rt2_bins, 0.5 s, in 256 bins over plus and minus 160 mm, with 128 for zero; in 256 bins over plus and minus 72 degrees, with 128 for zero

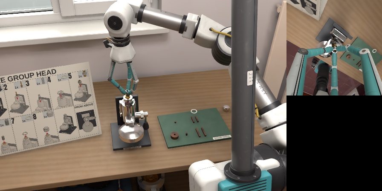R 568 181 228, 2 -5 -100, 0 -100 5, 8, tips 0 -9 199, 10 6 199, -8 5 199. Base. Camera -351 365 928, 76 -20 -61, -27 -96 -2

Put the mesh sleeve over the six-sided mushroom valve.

0 128 128 122 128 128 128 255 128 128 128 128 128 128 128 128 128 128 128 128
